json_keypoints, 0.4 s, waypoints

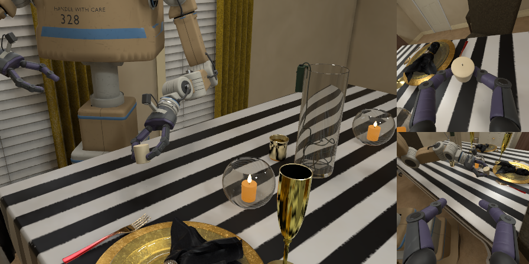R 367 -39 248, 3 89 -46, 99 -9 -11, 64, tips 0 -40 146, 0 40 146. L 524 264 117, 85 -25 -46, -41 -87 -28, 29, tips 0 24 146, 0 -22 146. Camera 1322 476 535, -91 -9 -40, -9 100 0
{"right": {"points": [363.5, -145.2, 303.6, 325.1, -35.3, 252.5, 408.1, -42.5, 243.5], "thumb": [0.0, -40.4, 146.1], "index": [0.0, 39.9, 146.4]}, "left": {"points": [421.4, 294.1, 172.1, 513.8, 242.6, 110.2, 533.9, 285.6, 124.1], "thumb": [0.0, 24.1, 145.6], "index": [0.0, -21.9, 145.9]}}

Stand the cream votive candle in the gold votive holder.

{"right": {"points": [394.8, -71.2, 282.0, 351.9, 18.4, 202.7, 435.3, 26.1, 210.9], "thumb": [0.0, -40.4, 146.2], "index": [0.0, 40.2, 146.4]}, "left": {"points": [392.1, 245.7, 177.1, 452.7, 165.3, 109.5, 479.3, 185.5, 118.2], "thumb": [0.0, 8.0, 140.0], "index": [0.0, 1.2, 136.8]}}
